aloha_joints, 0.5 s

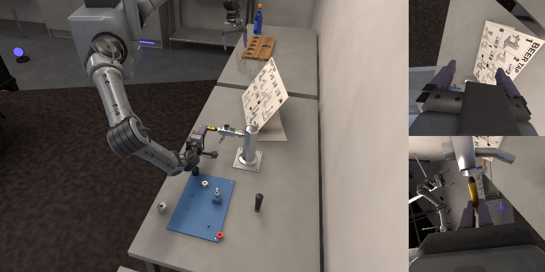R joints 56 64 -120 100 37 42 -32, 386 -169 142, 27 96 0, 0 0 -100, 13. L joints 116 45 -108 95 -80 18 -128, 544 264 352, 12 -11 -99, 99 4 11, 94. Torso joints 542. Base. Camera 415 -1165 942, -2 76 -64, 100 2 -1
[2.031, 0.790, -1.886, 1.655, -1.396, 0.306, -2.242, 1.00, 0.984, 1.117, -2.101, 1.751, 0.637, 0.738, -0.557, 0.14, 0.542, 0.000, 0.000, 0.000]

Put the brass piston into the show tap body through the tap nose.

[2.031, 0.790, -1.886, 1.655, -1.396, 0.306, -2.242, 1.00, 0.976, 1.098, -2.074, 1.706, 0.648, 0.764, -0.523, 0.00, 0.542, 0.000, 0.000, 0.000]
